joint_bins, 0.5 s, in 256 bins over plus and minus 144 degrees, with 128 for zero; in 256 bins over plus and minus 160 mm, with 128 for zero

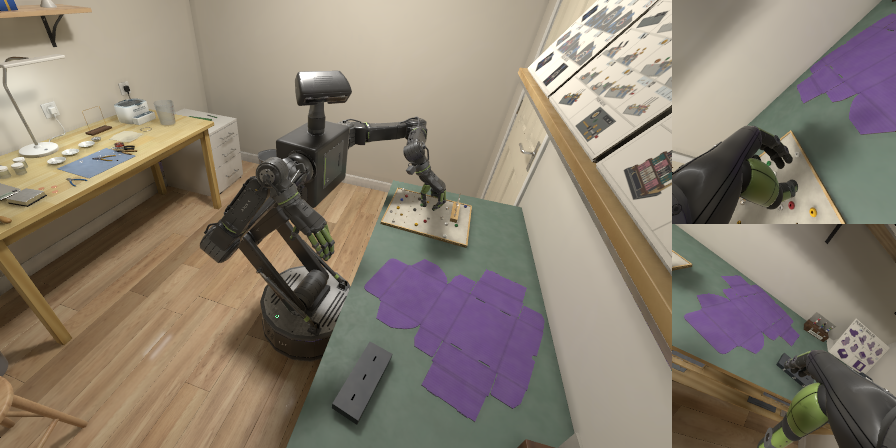R joints -24 68 82 128 94 -111 18, 256 -441 251, 0 0 -100, 100 0 0, 96, tips 15 -12 123, 21 106 124, 4 106 125, -13 107 122, -28 104 102. L joints 95 39 -87 118 59 -88 81, 478 104 147, 2 0 -100, -100 -3 -2, 22, tips 15 -28 125, 24 -65 125, 7 -65 125, -10 -40 66, -21 -39 60. Torso joints 356. Base. Camera 588 -1036 835, -32 73 -60, 89 45 6

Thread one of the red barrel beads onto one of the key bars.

128 128 128 128 128 128 128 255 128 128 128 128 128 128 128 128 128 128 128 128 128 128 128 121 138 125 132 121 135 125 59 128 128 127 128 128 128 128 128 128 128 128 128 128 128 128 128 128 128 128
